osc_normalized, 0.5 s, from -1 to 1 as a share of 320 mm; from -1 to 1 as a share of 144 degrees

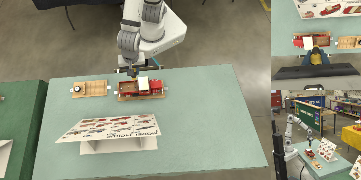R 303 -253 235, 1 0 -100, -39 -92 0, 31. Base. Camera 658 -393 892, -37 14 -92, 48 88 -6

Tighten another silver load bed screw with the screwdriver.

[-0.003, 0.008, 0.031, 0.001, 0.003, 0.431, 0.60, 0.000, 0.000, 0.000]
